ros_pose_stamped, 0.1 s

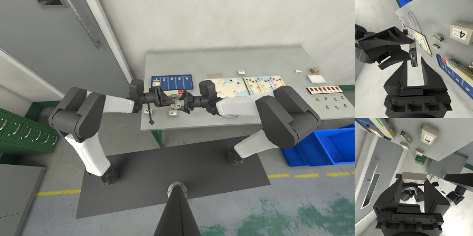R 381 -74 133, 34 86 -39, -92 21 -32, 54. L 388 -30 144, 15 -96 -25, 38 29 -88, 36. Camera 16 -9 706, 44 -6 -89, -14 -99 0
right_pose: {position: {x: 0.3808, y: -0.0737, z: 0.1330}, orientation: {x: -0.585, y: 0.594, z: 0.226, w: 0.504}}
right_gripper: {position: 0.0540}
left_pose: {position: {x: 0.3877, y: -0.0300, z: 0.1441}, orientation: {x: 0.111, y: 0.783, z: -0.585, w: 0.180}}
left_gripper: {position: 0.0359}

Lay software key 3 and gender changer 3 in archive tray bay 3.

right_pose: {position: {x: 0.3817, y: -0.0771, z: 0.1319}, orientation: {x: -0.586, y: 0.593, z: 0.224, w: 0.504}}
right_gripper: {position: 0.0440}
left_pose: {position: {x: 0.3886, y: -0.0259, z: 0.1445}, orientation: {x: 0.111, y: 0.783, z: -0.585, w: 0.180}}
